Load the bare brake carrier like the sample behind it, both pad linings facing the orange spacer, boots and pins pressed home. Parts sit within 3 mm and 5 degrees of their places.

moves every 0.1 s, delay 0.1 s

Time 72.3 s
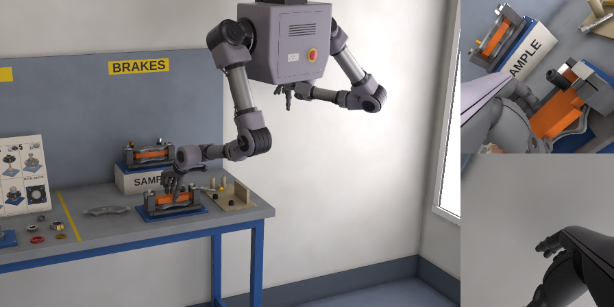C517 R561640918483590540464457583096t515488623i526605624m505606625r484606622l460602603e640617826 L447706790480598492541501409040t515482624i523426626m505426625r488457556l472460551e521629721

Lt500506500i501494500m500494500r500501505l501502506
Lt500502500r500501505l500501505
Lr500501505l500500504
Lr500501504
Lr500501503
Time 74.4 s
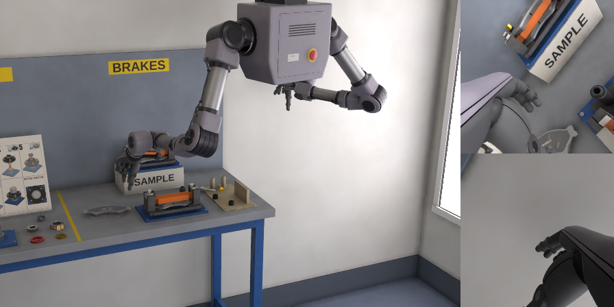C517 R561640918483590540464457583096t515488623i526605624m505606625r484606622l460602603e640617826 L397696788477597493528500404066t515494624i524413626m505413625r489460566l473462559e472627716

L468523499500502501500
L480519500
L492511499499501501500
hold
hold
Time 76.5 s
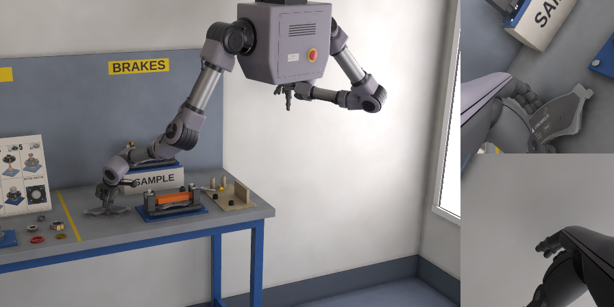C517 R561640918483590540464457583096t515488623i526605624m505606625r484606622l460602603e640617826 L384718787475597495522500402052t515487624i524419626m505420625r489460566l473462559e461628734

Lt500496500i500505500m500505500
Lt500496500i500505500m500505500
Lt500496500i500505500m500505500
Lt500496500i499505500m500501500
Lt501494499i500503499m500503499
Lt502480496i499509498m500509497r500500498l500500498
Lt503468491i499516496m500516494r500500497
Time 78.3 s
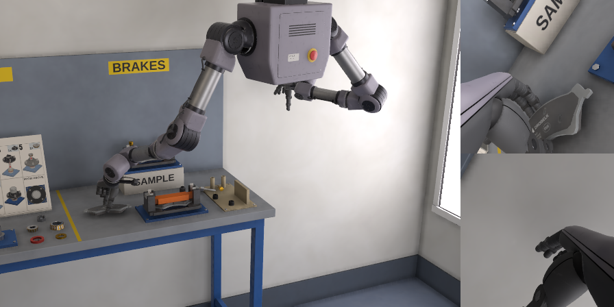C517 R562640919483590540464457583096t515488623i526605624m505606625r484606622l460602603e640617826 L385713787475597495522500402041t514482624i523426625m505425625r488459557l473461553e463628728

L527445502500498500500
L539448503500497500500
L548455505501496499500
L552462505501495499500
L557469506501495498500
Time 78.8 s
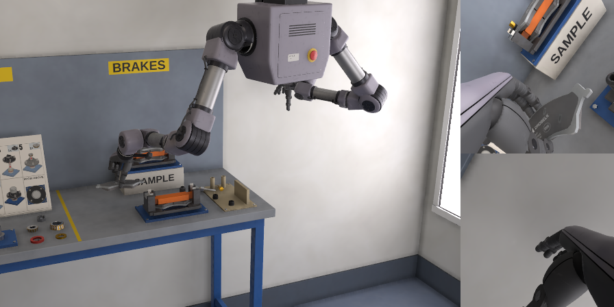C517 R561640918483590540464457583096t515488623i526605624m505606625r484606622l460602603e640617826 L403687788476597493527500404041t515482624i523426625m505426625r488458556l472460551e476625709

L560475506501495498500
L562484506501494498500
L563493506501494499500
L558509505500495499500
L550522504500496499500
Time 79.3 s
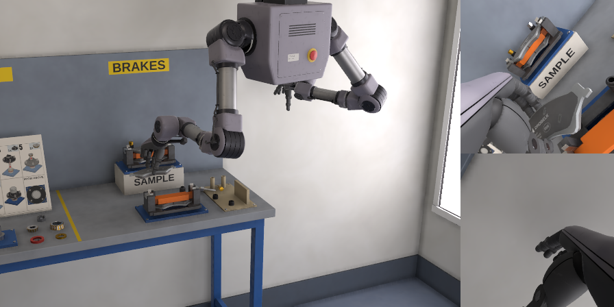C517 R562640918483590540464457583096t515488623i526605624m505606625r484606622l460602603e640617826 L435679791478597493537501407041t515482624i523426625m505426625r488458556l472460551e512629715

L533528503500497499500
L517527502
L504516501
hold
hold
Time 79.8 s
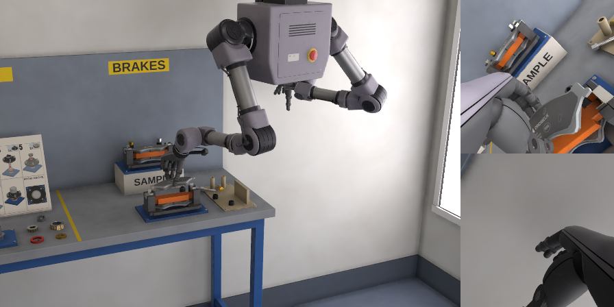C517 R561640918483590540464457583096t515488623i526605624m505606625r484606622l460602603e640617826 L447691791480598492540500408041t515482624i523426625m505426625r488458556l472460551e524628721

hold
hold
hold
L499499500
hold
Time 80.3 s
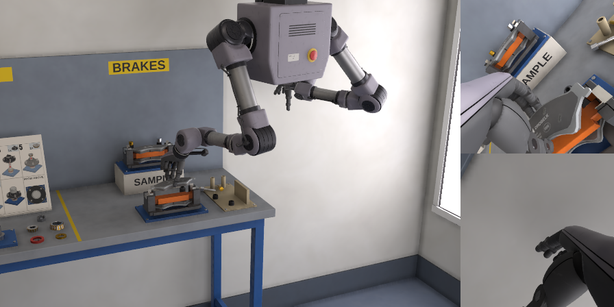C517 R561640918483590540464457583096t515488623i526605624m505606625r484606622l460602603e640617826 L447691791480598492540500408041t515482624i523426625m505426625r488458556l472460551e524628721

hold
L499498501
hold
hold
L499501500497500501500
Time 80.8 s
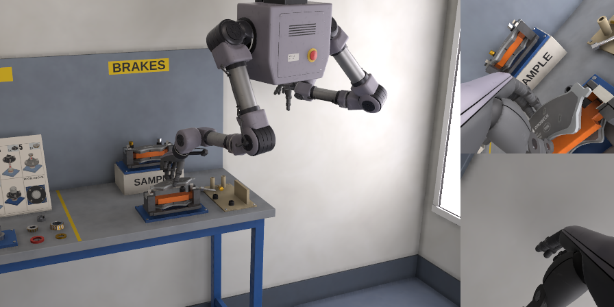C517 R561640918483590540464457583096t515488623i526605624m505606625r484606622l460602603e640617826 L447691792480598492540500408041t515482624i523426625m505426625r488458556l472460551e524628721

L499505501495500503500
L500510502496500503500
L501513501
L500511499499500500500
L499508499
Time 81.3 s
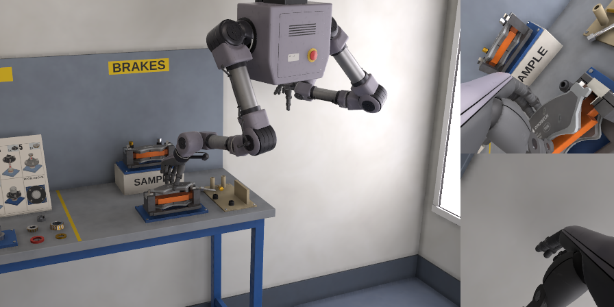C517 R561640918483590540464457583096t515488623i526605624m505606625r484606622l460602603e640617826 L447697792477596487540497408041t515482624i523426625m505426625r488458556l472460551e524629724

L498505500
L497504500
L499504500499500502500
L501505500498500504500t502473493i499513497m500513496r500499499
L502504501t500490498i500504499m500505499r500499500
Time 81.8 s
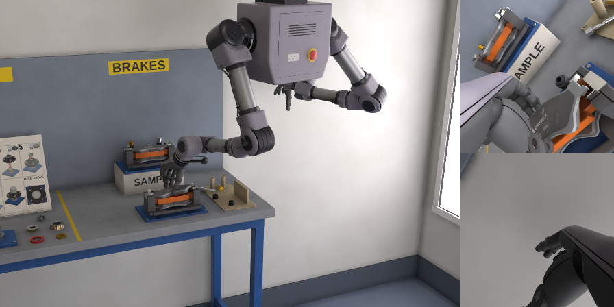C517 R562640918483590540464457583096t515488623i526605624m505606625r484606622l460602603e640617826 L446700791475596485540496408040t515482624i523427625m505426625r488458556l472460551e524629725

L500502501500500502500t500501500i500499500m500500501r500501500
Lm500499500r500501501
L500499500500500500500i500499500
Lt500499500m500499499
Lt500501500i500497500m500497500
Lt500505500i501493500m500493500r500501502l500501502
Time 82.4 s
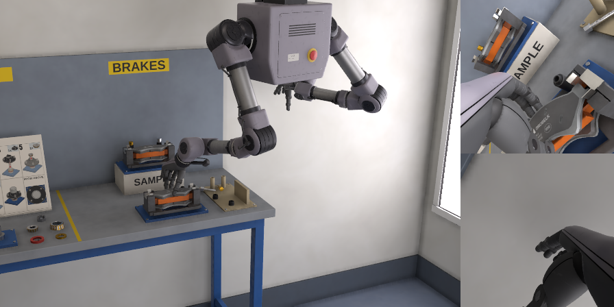C517 R561640918483590540464457583096t515488623i526605624m505606625r484606622l460602603e640617826 L446700792473595485540497408046t515485624i523424625m505424625r488458557l472460551e525629726

Lt500509499i501491500m500491500r500501505l500501504
Lt500507500r500502506l500501505
Lt500503500i500497500m500497500r500501506l500501505
Lt500499500r500500504l500501504
Lr500500503l500501503
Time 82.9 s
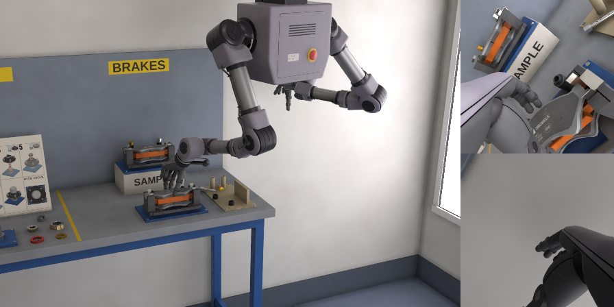C517 R561640918483590540464457583096t515488623i526605624m505606625r484606622l460602603e640617826 L446700792473595485540497408062t515493624i524415625m505415625r489460564l473462557e525629726

hold
Ll500500501
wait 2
L501491500
L503482500
L504475496501496499500
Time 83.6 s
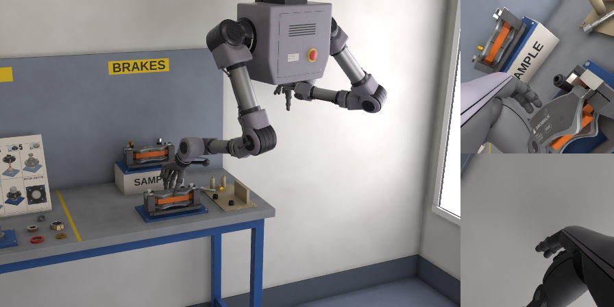C517 R561640918483590540464457583096t515488623i526605624m505606625r484606622l460602603e640617826 L446698792473595485540497408061t515491624i524415625m505415625r489460566l473462559e526629726

L505473489501490497500
L504478478502482495500
L502484470503476494500
L500489466504474493500
L500490467504474494500
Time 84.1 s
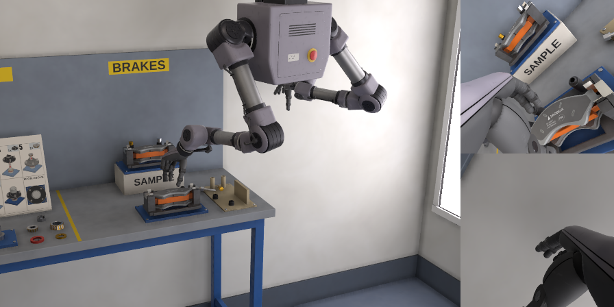C517 R561640918483590540464457583096t515488623i526605624m505606625r484606622l460602603e640617826 L449687782485597483563497423061t515491624i524415625m505415625r489460566l473462559e530624718

L500492474503479495500
L501495482502485496500
L500497492
L500499497
hold
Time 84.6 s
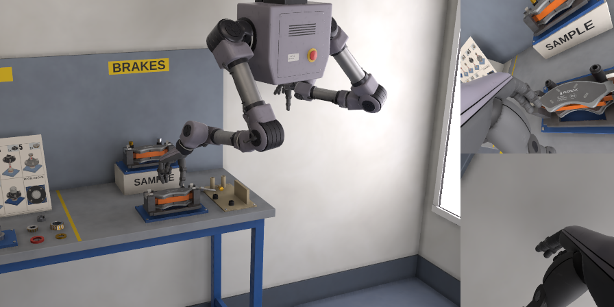C517 R561640918483590540464457583096t515488623i526605624m505606625r484606622l460602603e640617826 L449684772496599485582494442061t515491624i524415625m505415625r489460566l473462559e530622711

hold
B500497498
B498488493
B496475485
B494462477
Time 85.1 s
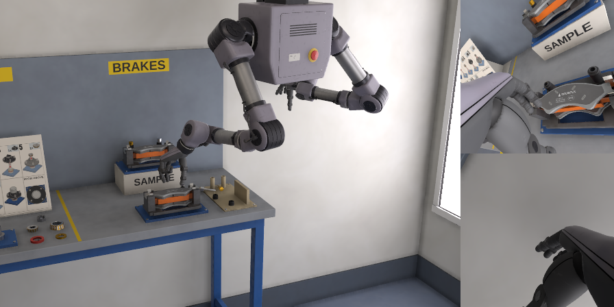C517 R568640920484590540466457583096t515488623i526605624m505606625r484606622l460602603e645617826 L453684776496599485580494441061t515491624i524415625m505415625r489460566l473462559e532622714

B493450470
B491443466
B490437462
L502501500500499500500 B489435461
B489437462
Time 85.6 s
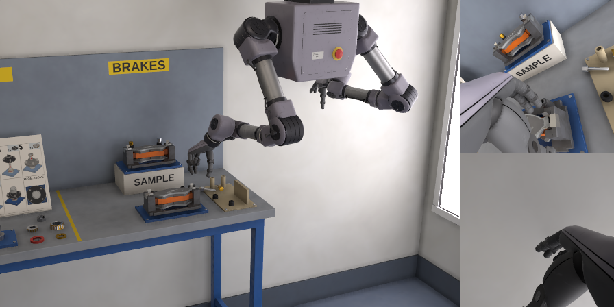C517 R618640931489590542478457587096t515488623i526605624m505606625r484606622l460602603e677617827 L484684804494599486572494431061t515491624i524415625m505415625r489460566l473462559e552622730

B490441464
B491447467
B493456473
B495468480
B497481488
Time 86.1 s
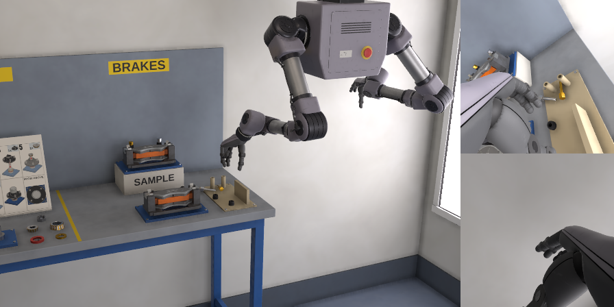C517 R655640934494590543486457589096t515488623i526605624m505606625r484606622l460602603e706616825 L509684821492599486565494424061t515491624i524415625m505415625r489460566l473462559e570622742

L498499499
hold
hold
hold
hold
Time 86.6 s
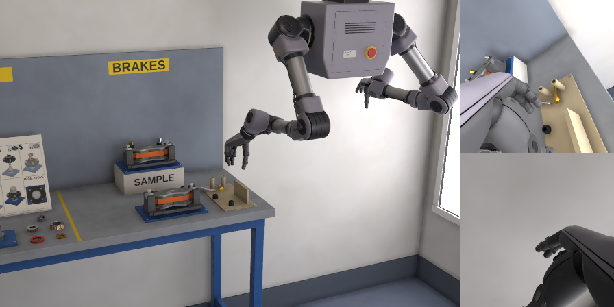C517 R656640934494590543487457589096t515488623i526605624m505606625r484606622l460602603e707617824 L509684821492599486564494424061t515491624i524415625m505415625r489460566l473462559e571622742

hold
L498505495501496500500t500499500m500501500
L496512489503491499500t500495500i500504500m500504500
L494521481505484499500t500492500i499507500m500507500
L492528475507479498500t500490500i499510500m500510500
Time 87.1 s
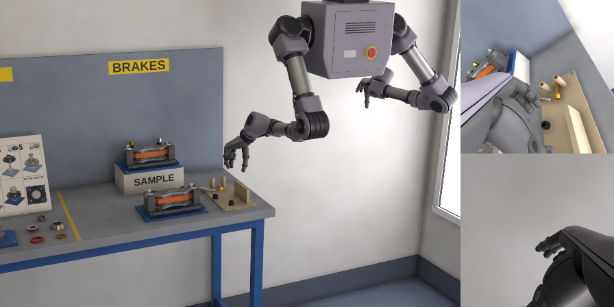C517 R656640934494590543487457589096t515488623i526605624m505606625r484606622l460602603e707617824 L508689817495599489573496432054t515487624i524418625m505418625r489460566l473462559e569620739

L491532472507477498500t500496500i500505500m500505500
L491530473507477498500t500497500i500505500m500505500
L494524479506481499500t500501500i500501500m500501500
L496516485504487499500t501492499i500505499m500504499r500500499l500500499
L498508492502493500500t500500501i500501500m500501500r500500501l500500501
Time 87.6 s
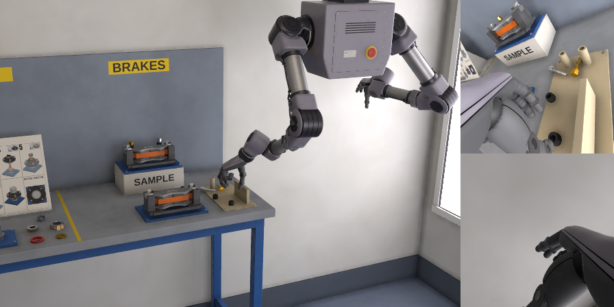C517 R656640934494590543487457589096t515488623i526605624m505606625r484606622l460602603e708617824 L505702806500600499592500461040t515481624i523426625m505426625r489460566l473462559e564618733

Lt500499500i500501500l500500501
L500501500t499501500r500500501l500500501
hold
L500501500
L500508500500500499500
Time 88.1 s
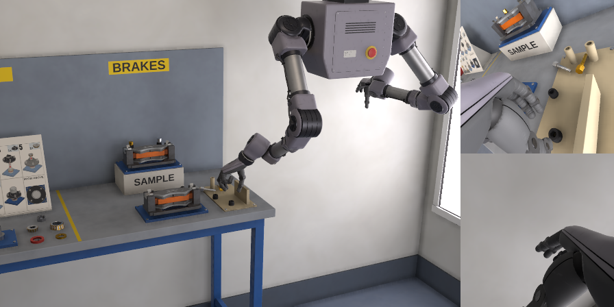C517 R656640934494590543487457589096t515488623i526605624m505606625r484606622l460602603e707617824 L504704805500600500593500463038t515480624i523427625m505427625r489460567l473462560e563618733

L499517500
L499525500
L499527500
L500524500
L500517500
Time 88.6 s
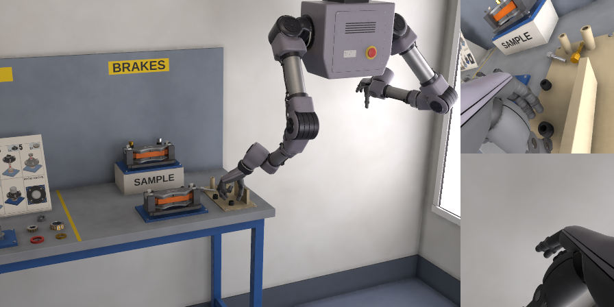C517 R656640934494590543487457589096t515488623i526605624m505606625r484606622l460602603e707617824 L504715805500600500593499463038t515480624i523427625m505427625r489460567l473462560e561621738

hold
L500503500
hold
Lt500497500i500503500m500503500
Lt500496500i500505500m500505500
hold
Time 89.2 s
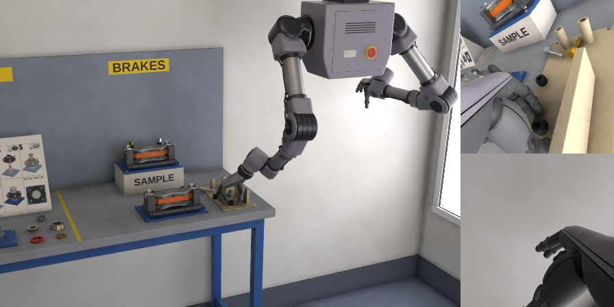C517 R656640934494590543487457589096t515488623i526605624m505606625r484606622l460602603e707617824 L504717805500600500593500463035t515478624i523428625m505428625r489460567l473462560e560622739

Lt500497500i500505500m500505500
Lt500497500i500505500m500505500
Li500505500m500505500
Lt500497500i500505500m500505500
Lt500497500i500505500m500505500
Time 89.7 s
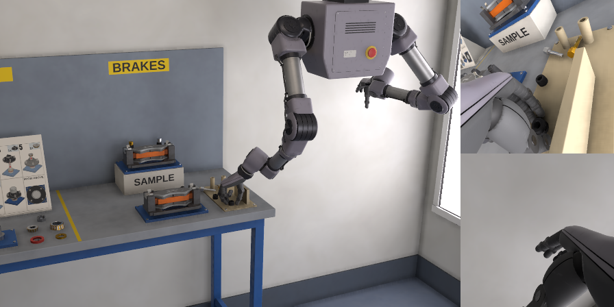C517 R656640934494590543487457589096t515488623i526605624m505606625r484606622l460602603e708617824 L504717805500600500593500463023t515474624i522436625m505436625r489460567l473462560e560622739

Lt500497500i500505500m500505500
Lt500496500i500505500m500505500
Lt500501500i499506500m500500499
Lt501494499i500503499m500502499r500500499l500500499
Lt501487497i500505498m500505498r500500497l500500497
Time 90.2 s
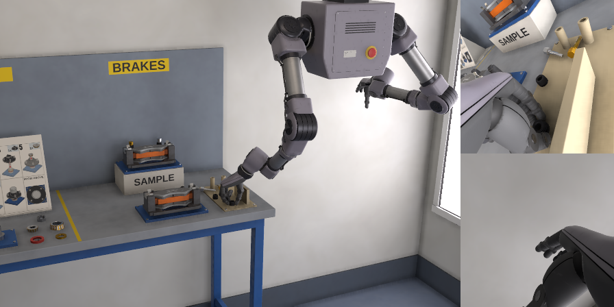C517 R656640934494590543487457589096t515488623i526605624m505606625r484606622l460602603e707617824 L504717805500600500593500463017t515473624i521442626m505440625r489460567l473462560e560622739

Lt501486496m500505498
Lt501488497r500500497
Lt501488497i500506498m500507498r500500497l500500498
Lr500500497l500500498
Lr500500497l500500498
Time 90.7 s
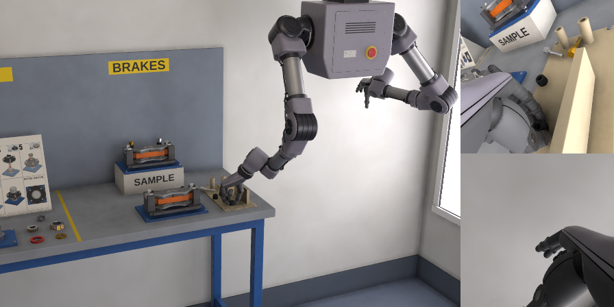C517 R656640934494590543487457589096t515488623i526605624m505606625r484606622l460602603e707617824 L504717805500600500593500463013t515469624i521442625m505441625r489460562l473462556e561622739

Lm500506497r500500497l500500498
hold
Lr500499497l500499498
L500500499
hold
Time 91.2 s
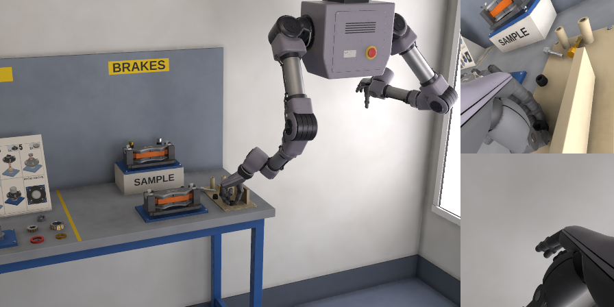C517 R656640934494590543487457589096t515488623i526605624m505606625r484606622l460602603e707617824 L504717805500600500593500463012t515469624i521442625m505442625r488459558l473462553e560622739

Lr500499499l500499498
hold
hold
L500490500r500499499l500499499
L498478500
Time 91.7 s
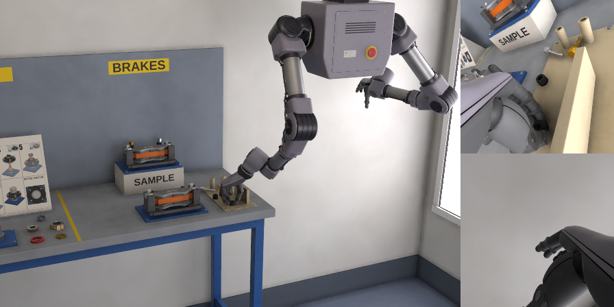C517 R656640934494590543487457589096t515488623i526605624m505606625r484606622l460602603e708617824 L504714805500600500593500463011t515469624i521442625m505442625r488458556l472460551e561622738

L490462501500497500500
L479452502500493500500
L463453504500489500500t500489497i500506498
L450464505500485500500t501487496m500506497
L439475507500481500500t501485496i499507498m500507497
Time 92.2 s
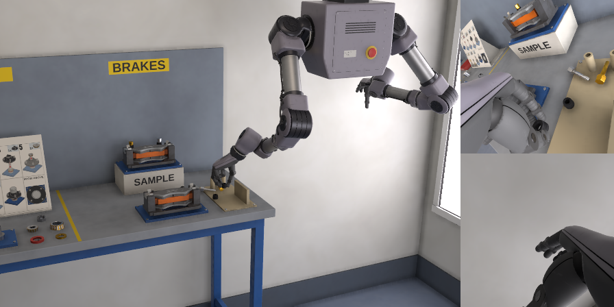C517 R656640934494590543487457589096t515488623i526605624m505606625r484606622l460602603e708617824 L487694806501600501598499481011t515469624i521443625m505442625r488457555l472460551e549618732

L435485507500480500500t502484495i499508497
L434496506499480501500m500509496
L438503505499480501500
L452510505499484501500
L469513503500490501500
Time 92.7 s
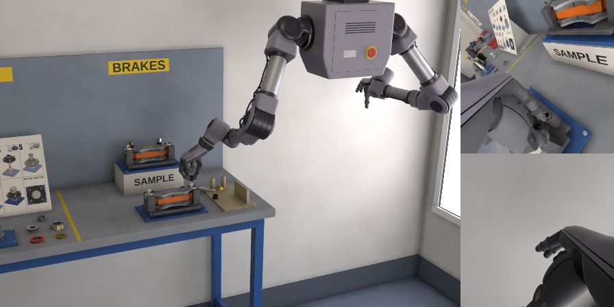C517 R655640934494590543487457589096t515488623i526605624m505606625r484606622l460602603e708617824 L459693809501600500599499510010t515468624i521443625m505443625r488457556l472460551e523620742

L485511501500495501500
hold
Lt501487496i500506498m500507497
Lt501490497i500505498m500506497
L499501500
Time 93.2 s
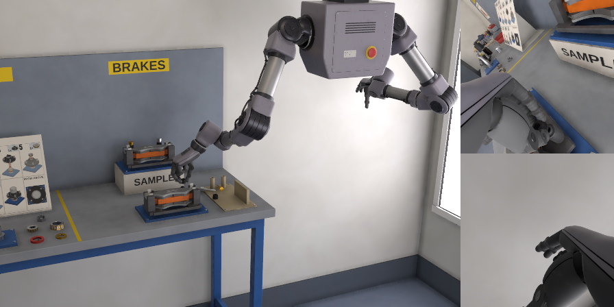C517 R656640934494590543487457589096t515488623i526605624m505606625r484606622l460602603e707617824 L456696809500600500599500515010t515468624i521443625m505443625r488457555l472460551e521622746

L498504501500500499500
L498507502499500498500t501489497i500505499m500506498
L499508501499500498500
L500508501
L500508499
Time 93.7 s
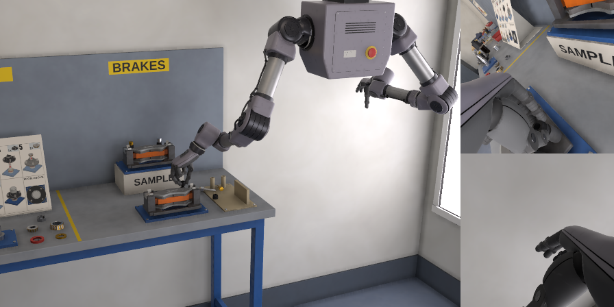C517 R656640934494590543487457589096t515488623i526605624m505606625r484606622l460602603e707617824 L455700809503600499599498515011t515469624i521443626m505442625r488457556l472460551e522623748

L500506500
L500504500
Lt501485496
Lt502483495i500505498m500507497
Lt502480494i500506498m500508497
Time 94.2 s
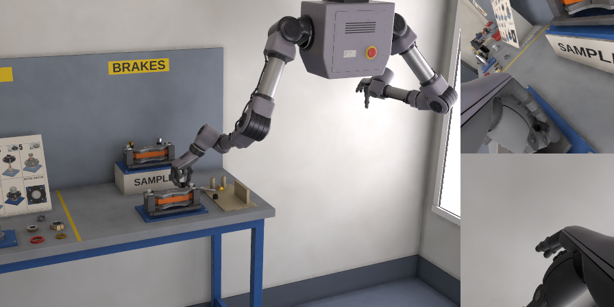C517 R656640934494590543487457589096t515488623i526605624m505606625r484606622l460602603e707617824 L455700810502600499599498515013t515471624i521444625m505442625r488457555l472460551e522624749

L501504500t502475492i499508497m500511495r500500501
L501508500t505460481i499516493m500518490l500500501
L501512499t507449469i498523488m500524485
L501515499t508448468
L503516499t508450469m500526484
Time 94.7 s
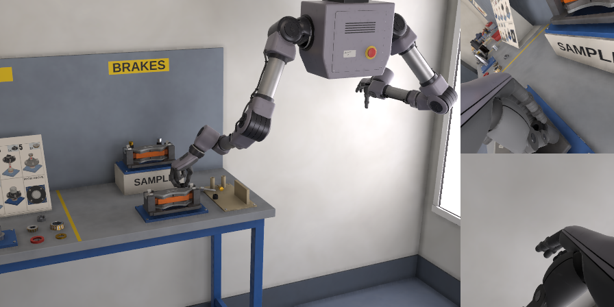C517 R655640934494590543487457589096t515488623i526605624m505606625r484606622l460602603e707617824 L454702810502600500599498514010t514470624i521447624m505442624r488457556l472460552e523625750

L503516498i498522487m500525486l500500499
L504514498i498522488r500500499
L504510497
L504505497
L504501497
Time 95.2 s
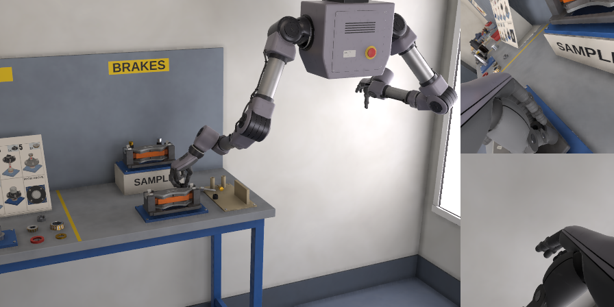C517 R655641934494590543487457589096t515488623i526605624m505606625r484606622l460602603e707617824 L454702810502600500599498515009t514469624i521448624m505442624r488457556l472460551e522625750

L503497497
L503497498
Lt508452471i498523487m500528483
Lt508454471m500530481
L501499497
Lt505463482i499517491m500524487
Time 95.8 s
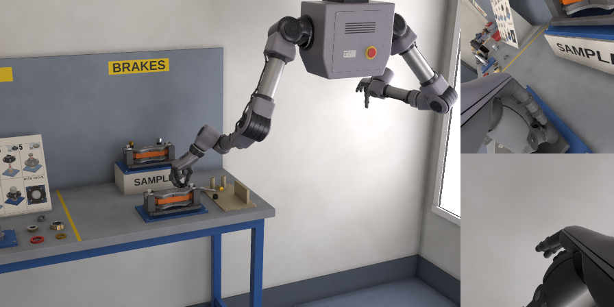C517 R656640934494590543487457589096t515488623i526605624m505606625r484606622l460602603e708617824 L455701810502600500599498515009t514467624i521447624m505439626r488457555l472460551e522625750

Lt502486496i500506498m500509497
L501500497t500501500i500499500m500500501
Lm500499500
L501501497t500500499i500500499
L501502497t500500499i500500499m500499499
Lt500501499i500499499m500498499
L501502497t500504500i501492500m500494499r500501503l500501502
